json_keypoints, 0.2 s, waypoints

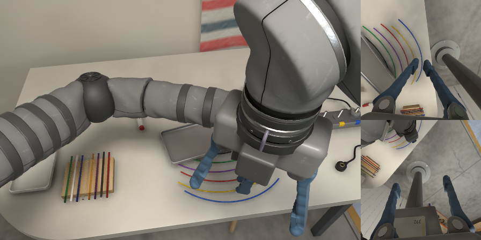R 327 -94 1165, 0 0 -100, 5 -100 0, 124. L 504 -65 895, 0 0 -100, -95 -31 0, 14. Camera 141 -109 1510, 57 35 -74, 51 -86 -2
{"right": {"points": [326.9, -94.0, 1284.6, 323.4, -22.0, 1164.6, 330.1, -165.9, 1164.5]}, "left": {"points": [504.6, -64.8, 1014.8, 488.3, -69.9, 894.9, 520.3, -59.4, 894.8]}}

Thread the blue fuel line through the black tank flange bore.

{"right": {"points": [327.0, -94.2, 1284.6, 323.5, -22.1, 1164.7, 330.2, -165.9, 1164.5]}, "left": {"points": [509.2, -72.0, 991.8, 494.5, -80.7, 871.9, 523.3, -63.1, 871.8]}}
